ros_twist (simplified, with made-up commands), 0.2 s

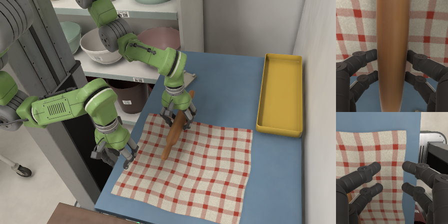R 247 -182 115, 0 -1 -100, -100 -1 0, 30, tips 18 -23 146, 18 23 147, -18 23 147, -18 -23 147. L 356 43 70, 0 1 -100, -100 2 0, 34, tips 18 25 146, 18 -25 146, -18 -25 146, -18 25 146. Base. Camera 625 -586 818, -31 63 -71, 94 33 -11

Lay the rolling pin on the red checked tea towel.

right_twist: {linear: {x: 0.000, y: 0.000, z: 0.000}, angular: {x: 0.00, y: 0.00, z: 0.00}}
right_gripper: {position: 0.030}
right_thumb: {thumb_x: 0.000, thumb_y: 0.000, thumb_z: 0.000}
right_index: {index_x: 0.000, index_y: 0.000, index_z: 0.000}
right_middle: {middle_x: 0.000, middle_y: 0.000, middle_z: 0.000}
right_ring: {ring_x: 0.000, ring_y: 0.000, ring_z: 0.000}
left_twist: {linear: {x: -0.018, y: -0.245, z: -0.004}, angular: {x: 0.01, y: -0.03, z: 0.03}}
left_gripper: {position: 0.019}
left_thumb: {thumb_x: 0.000, thumb_y: 0.000, thumb_z: 0.000}
left_index: {index_x: 0.000, index_y: 0.000, index_z: 0.000}
left_middle: {middle_x: 0.000, middle_y: 0.000, middle_z: 0.000}
left_ring: {ring_x: 0.000, ring_y: 0.000, ring_z: 0.000}
cmd_vel: {linear: {x: 0.000, y: 0.000}, angular: {z: 0.00}}
